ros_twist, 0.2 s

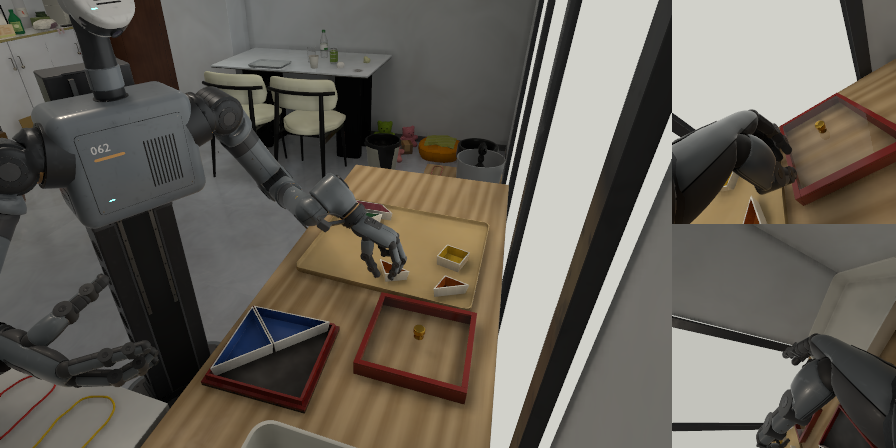R 551 -195 373, 4 98 17, 92 3 -39, 96, tips 17 -13 122, 29 106 123, 6 107 125, -18 107 121. L 518 348 126, 21 -2 -98, -84 -52 -17, 18, tips 17 -30 123, 25 -64 124, 6 -64 124, -13 -40 67. Base. Camera 1044 -255 766, -64 56 -54, 67 74 -2

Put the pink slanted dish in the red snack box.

right_twist: {linear: {x: 0.000, y: 0.000, z: 0.000}, angular: {x: 0.00, y: 0.00, z: 0.00}}
right_gripper: {position: 0.096}
right_thumb: {thumb_x: 0.000, thumb_y: 0.000, thumb_z: 0.000}
right_index: {index_x: 0.000, index_y: 0.000, index_z: 0.000}
right_middle: {middle_x: 0.000, middle_y: 0.000, middle_z: 0.000}
right_ring: {ring_x: 0.000, ring_y: 0.000, ring_z: 0.000}
left_twist: {linear: {x: -0.057, y: 0.230, z: 0.000}, angular: {x: 0.02, y: -0.04, z: 0.61}}
left_gripper: {position: 0.018}
left_thumb: {thumb_x: 0.000, thumb_y: 0.000, thumb_z: 0.000}
left_index: {index_x: 0.000, index_y: 0.000, index_z: 0.000}
left_middle: {middle_x: 0.000, middle_y: 0.000, middle_z: 0.000}
left_ring: {ring_x: 0.000, ring_y: 0.000, ring_z: 0.000}
cmd_vel: {linear: {x: 0.000, y: 0.000}, angular: {z: 0.00}}
